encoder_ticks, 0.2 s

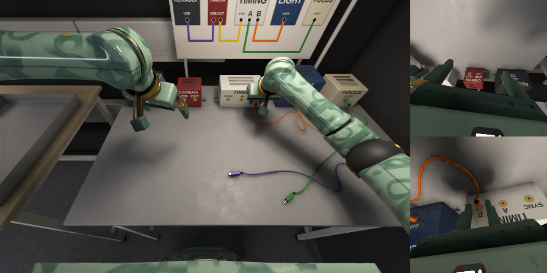R joints 65 28 -50 84 65 -99 69, 667 -208 56, 53 -2 -85, 1 100 -2, 30. L joints 113 38 -99 121 101 -89 97, 496 112 158, 41 -10 -90, 26 97 1, 110. Torso joints 285. Base. Head 0 52. Camera 163 0 463, 61 0 -79, 0 -100 0
2791,2364,1481,3005,2793,924,2836,30,3336,2484,921,3420,3200,1030,3148,110,285,0,0,2048,2049,2641

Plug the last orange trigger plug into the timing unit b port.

2790,2365,1481,3006,2792,925,2837,39,3335,2483,921,3420,3200,1030,3148,110,285,0,0,2048,2049,2641
